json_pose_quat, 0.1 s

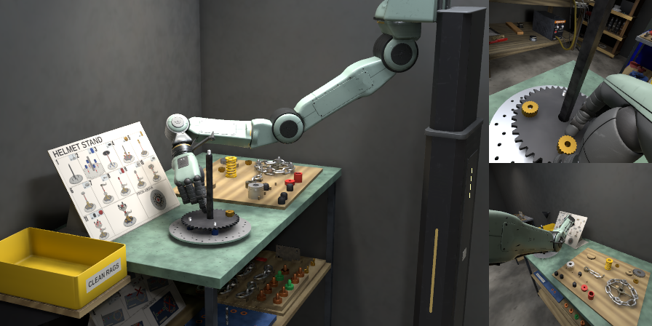R 487 479 65, -32 -12 -94, -44 90 4, 13, tips 19 33 149, 21 79 150, 8 52 89, -13 48 79. Camera -607 2163 763, 48 -84 -27, -87 -49 0
{"arm": {"position": [0.487, 0.479, 0.065], "rotation": [0.174, 0.227, -0.958, 0.020], "gripper": 0.013, "thumb": [0.019, 0.033, 0.149], "index": [0.021, 0.079, 0.150], "middle": [0.008, 0.052, 0.089], "ring": [-0.013, 0.048, 0.079]}}

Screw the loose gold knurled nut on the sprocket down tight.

{"arm": {"position": [0.487, 0.479, 0.066], "rotation": [0.174, 0.235, -0.956, 0.022], "gripper": 0.000, "thumb": [0.020, 0.044, 0.146], "index": [0.022, 0.069, 0.147], "middle": [0.008, 0.052, 0.088], "ring": [-0.013, 0.048, 0.077]}}
